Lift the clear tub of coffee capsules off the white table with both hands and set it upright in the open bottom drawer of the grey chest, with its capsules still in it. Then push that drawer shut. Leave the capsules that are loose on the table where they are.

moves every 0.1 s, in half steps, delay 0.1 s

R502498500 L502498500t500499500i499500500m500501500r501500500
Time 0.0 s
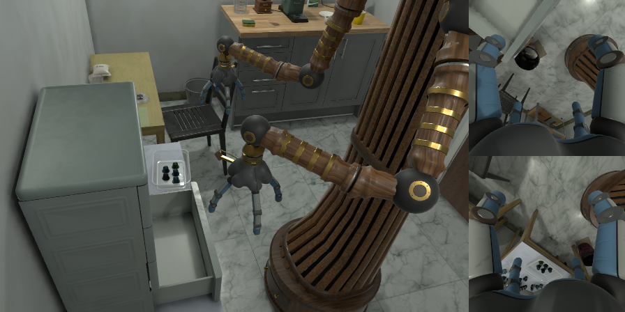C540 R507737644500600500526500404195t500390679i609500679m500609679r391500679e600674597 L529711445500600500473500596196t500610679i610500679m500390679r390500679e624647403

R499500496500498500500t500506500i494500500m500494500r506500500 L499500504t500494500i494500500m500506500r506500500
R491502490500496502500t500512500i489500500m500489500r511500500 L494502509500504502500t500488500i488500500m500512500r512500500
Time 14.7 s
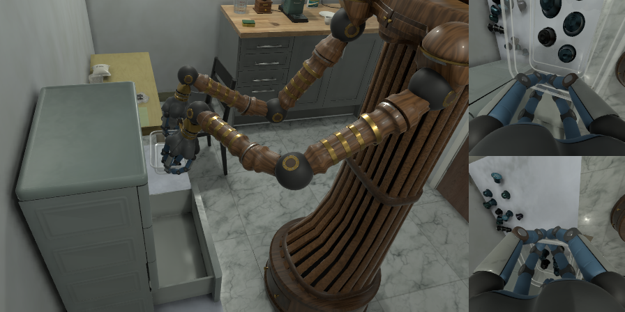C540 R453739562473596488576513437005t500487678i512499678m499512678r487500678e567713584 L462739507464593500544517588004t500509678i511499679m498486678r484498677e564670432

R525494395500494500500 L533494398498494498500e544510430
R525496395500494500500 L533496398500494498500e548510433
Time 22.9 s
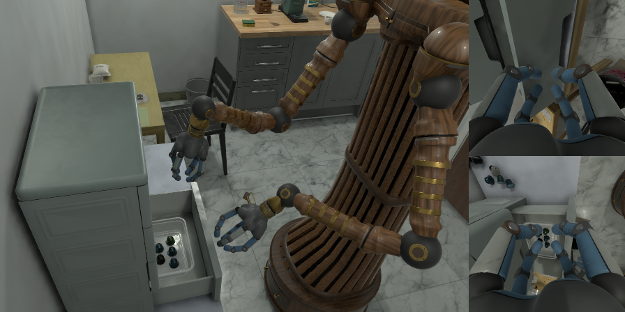C540 R473733498476596487582513444035t500473679i527500678m500527679r473500679e566710564 L513762447426564479524554580035t500527679i527500679m500473679r473500679e649702402

hold
L492500499
L481502493
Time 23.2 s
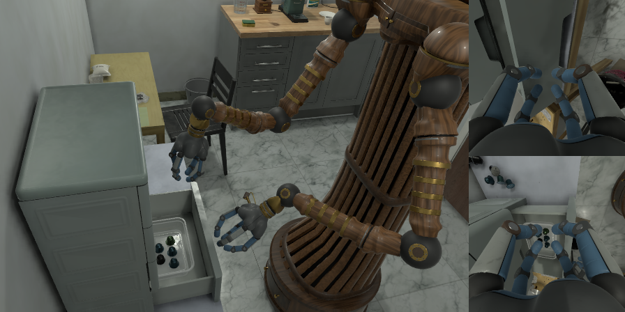C540 R473733498476596487582513444035t500473679i527500678m500527679r473500679e566710564 L513763447426564479524554580035t500527679i527500679m500473679r473500679e649702402

L471504491500502500500
L463504490
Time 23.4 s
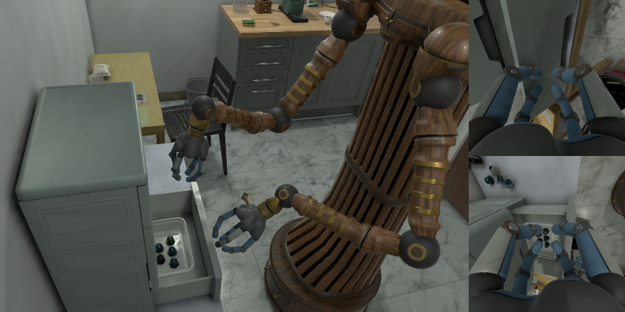C540 R473733498476596487582513444035t500473679i527500678m500527679r473500679e566710564 L510763446426564479525554580035t500527679i527500679m500473679r473500679e647702403

L448500485e455498503
R500500502 L430500480e440496504
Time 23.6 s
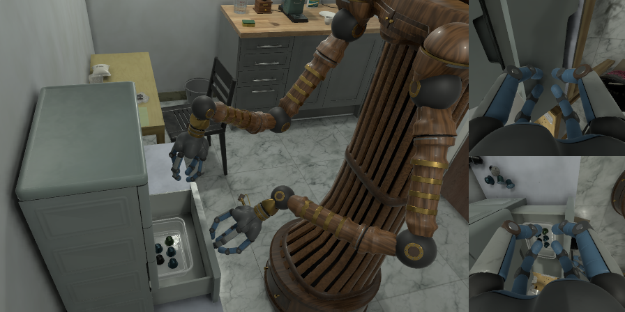C540 R474733498476596487582513444035t500473679i527500678m500527679r473500679e566710564 L506763445426564480525554580032t500527679i525501678m499475678r473500679e643702403

L422500479i504498502m502496502e436496506
R500500502 L421498477e434494507
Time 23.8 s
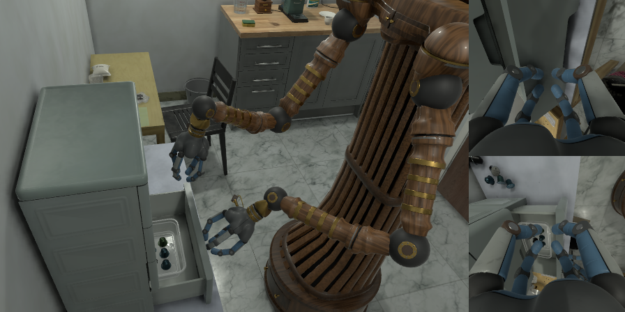C540 R473733498476596487582513444035t500473679i527500678m500527679r473500679e566710564 L498764443426564480525554580032t500527679i524502678m499476678r473500679e636702404

L419498476i505498502m503495502e430488507
L419496476i506497502m503494502e428484506
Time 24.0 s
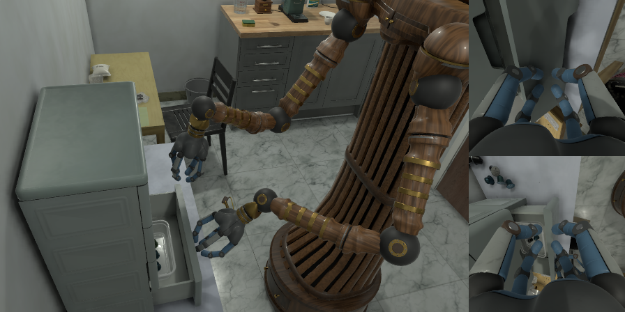C540 R473733498476596487582513444035t500473679i527500678m500527679r473500679e566710564 L489764440426564480525554580032t500527679i524501678m499476678r473500679e629701404

L420496479i506497502e428482506
L422496479i507497503m503493503e428478506
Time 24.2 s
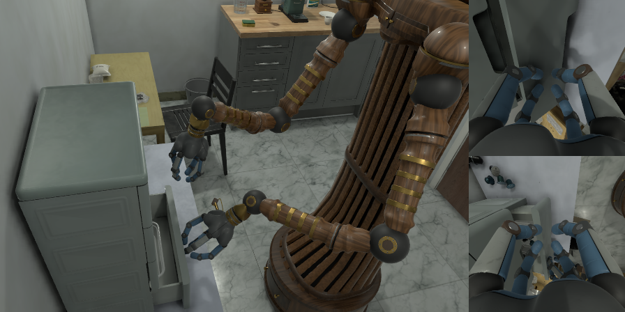C540 R473733498476596487582513444035t500473679i527500678m500527679r473500679e566710564 L481764438426564480525554580032t500527679i525501678m499475678r473500679e622699405

L430496480e436478508
L444494485i507498503m503493503e446480507
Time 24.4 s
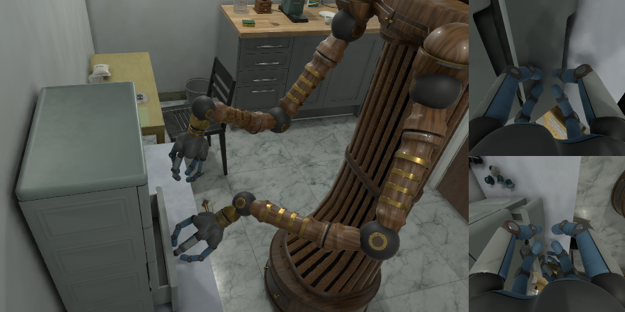C540 R473733498476596487582513444035t500473679i527500678m500527679r473500679e566710564 L472764435426564480525554580033t500527679i525500678m500474678r473500679e615697406

L457494489e457484505
L467494491i507498503m502493503
